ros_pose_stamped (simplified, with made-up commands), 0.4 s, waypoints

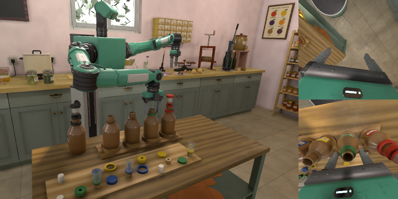R 530 -186 183, 0 0 -100, 55 83 0, 69. L 462 385 381, 0 0 -100, 0 100 0, 110. Base. Camera 929 -1141 578, -38 87 -30, 91 41 4
right_pose: {position: {x: 0.5305, y: -0.1860, z: 0.1834}, orientation: {x: 0.288, y: 0.957, z: 0.002, w: 0.000}}
right_gripper: {position: 0.0690}
left_pose: {position: {x: 0.4621, y: 0.3847, z: 0.3807}, orientation: {x: 0.000, y: -1.000, z: 0.001, w: 0.001}}
left_gripper: {position: 0.1100}
base: {forward: 0.0000, left: 0.0000, turn_left: 0.000}

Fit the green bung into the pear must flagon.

right_pose: {position: {x: 0.5296, y: -0.1947, z: 0.2287}, orientation: {x: 0.289, y: 0.957, z: 0.002, w: 0.000}}
right_gripper: {position: 0.0610}
left_pose: {position: {x: 0.4620, y: 0.3846, z: 0.3808}, orientation: {x: 0.000, y: -1.000, z: 0.000, w: 0.000}}
